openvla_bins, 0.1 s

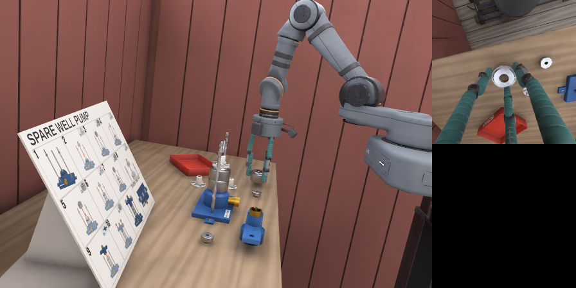R 148 101 1267, -13 97 23, 36 26 -90, 56. Base. Camera 410, 13 -96 -23

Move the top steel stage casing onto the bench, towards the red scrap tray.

128 132 129 128 128 128 103 128 128 128
